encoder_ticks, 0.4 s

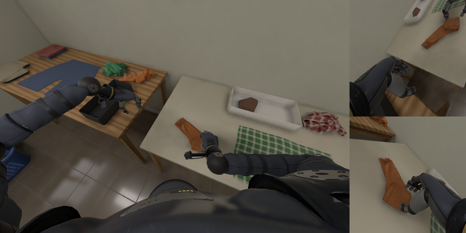R joints 16 52 -75 138 -20 -93 93, 340 -192 869, 19 -5 -98, 95 -23 20, 50, tips 15 15 125, 21 79 125, 4 79 125, -13 80 122, -28 82 110. L joints 67 51 -75 98 89 -54 -22, 543 160 976, 0 0 -100, -45 89 0, 50, tips 15 -14 125, 21 -79 125, 4 -79 125, -13 -80 122, -27 -82 109. Torso joints 767. Base. Head -8 55. Camera 121 -10 1467, 57 -8 -82, -14 -99 0
2235,2644,1190,3619,1816,994,3101,50,15,15,125,21,79,125,4,79,125,-13,80,122,-28,82,110,2809,2623,1193,3158,3059,1436,1792,50,15,-14,125,21,-79,125,4,-79,125,-13,-80,122,-27,-82,109,767,0,0,2048,1958,2674

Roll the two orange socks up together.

2182,2614,1130,3544,1620,1001,3169,55,15,12,125,21,82,125,4,82,125,-13,83,122,-28,84,110,2808,2623,1193,3157,3059,1437,1791,50,15,-14,125,21,-80,125,4,-80,125,-13,-80,122,-27,-82,109,767,0,0,2048,1958,2673
